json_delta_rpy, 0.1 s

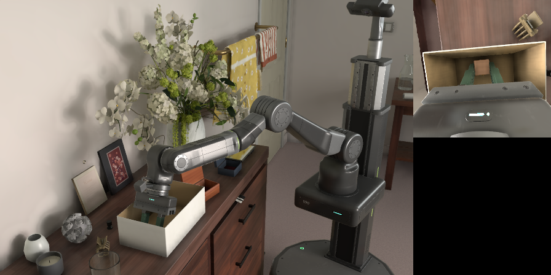R 862 -199 27, 41 11 -91, 27 -96 1, 33. Camera 1530 596 731, -70 -61 -37, -65 76 -2

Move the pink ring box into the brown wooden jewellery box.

{"arm": {"position": {"x": 0.0, "y": -0.2, "z": 3.5}, "grip": 0.27}}
